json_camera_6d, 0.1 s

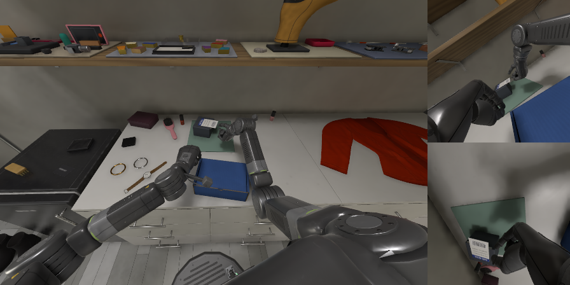R 36 -84 805, -62 -43 65, 13 76 63, 6, tips 15 32 124, 16 61 128, 6 44 73, -10 41 64, -21 39 58. L -69 68 619, 13 25 96, -13 96 -23, 0, tips 15 -42 124, 22 -52 126, 4 -49 125, -12 -51 122, -28 -85 109. Base. Head -22 43. Camera 1410, 1 -72 -70
{"right": {"position": [0.036, -0.084, 0.805], "rotation": [0.772, -0.482, 0.414, 0.135, 0.761, 0.634], "gripper": 0.006, "thumb": [0.015, 0.032, 0.124], "index": [0.016, 0.061, 0.128], "middle": [0.006, 0.044, 0.073], "ring": [-0.010, 0.041, 0.064], "little": [-0.021, 0.039, 0.058]}, "left": {"position": [-0.069, 0.068, 0.619], "rotation": [0.983, 0.091, -0.161, -0.127, 0.964, -0.231], "gripper": 0.000, "thumb": [0.015, -0.042, 0.124], "index": [0.022, -0.052, 0.126], "middle": [0.004, -0.049, 0.125], "ring": [-0.012, -0.051, 0.122], "little": [-0.028, -0.085, 0.109]}, "base": [0.000, 0.000, 0.000], "head": [-0.391, 0.749]}

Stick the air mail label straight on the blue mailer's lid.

{"right": {"position": [0.033, -0.081, 0.823], "rotation": [0.820, -0.415, 0.395, 0.125, 0.802, 0.584], "gripper": 0.016, "thumb": [0.015, 0.027, 0.124], "index": [0.015, 0.068, 0.126], "middle": [0.006, 0.044, 0.074], "ring": [-0.010, 0.041, 0.065], "little": [-0.021, 0.039, 0.060]}, "left": {"position": [-0.069, 0.068, 0.619], "rotation": [0.983, 0.091, -0.161, -0.127, 0.965, -0.231], "gripper": 0.000, "thumb": [0.016, -0.044, 0.122], "index": [0.021, -0.049, 0.125], "middle": [0.004, -0.049, 0.125], "ring": [-0.012, -0.051, 0.122], "little": [-0.028, -0.085, 0.109]}, "base": [0.000, 0.000, 0.000], "head": [-0.390, 0.749]}
